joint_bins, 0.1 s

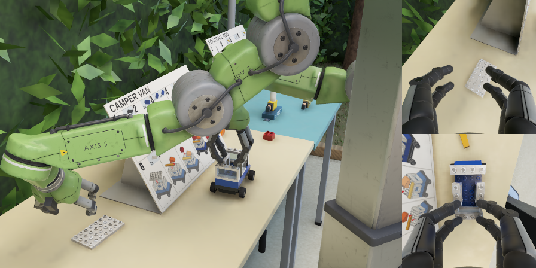R joints -48 -10 41 69 134 124 -40, 353 90 109, 4 -4 -100, -71 -70 0, 27, tips 18 -22 147, 18 21 147, -18 22 146, -18 -21 146. L joints 75 -15 56 41 75 -113 21, 322 500 95, 56 -31 -77, -48 -88 1, 60, tips 18 38 147, 18 -38 147, -18 -38 147, -18 38 147. Torso joints 830. Base. Camera -550 600 629, 83 -39 -40, -42 -91 0

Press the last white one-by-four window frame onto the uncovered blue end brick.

128 128 127 127 128 126 129 57 128 128 128 128 128 128 128 128 128 128 128 128 128 128 128 128 128 128 128 122 128 128 128 128 128 128 128 128 128 128 128 128 128 128 128 128
